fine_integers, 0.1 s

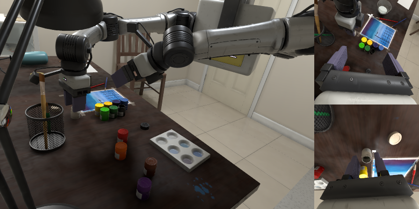R 649 -258 49, 0 0 -100, -20 -98 0, 40. L 576 -111 170, 1 -76 -64, -100 -1 0, 94. Base. Camera 1026 229 363, -80 -42 -43, -52 84 15
64893,-25770,4887,31233,-3125,7,3957,57623,-11089,17025,17108,-16983,7963,9400,0,0,0

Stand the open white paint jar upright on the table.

64575,-25794,7554,31306,-3132,273,7957,57616,-11115,17031,17108,-16981,7963,9400,10,11,3
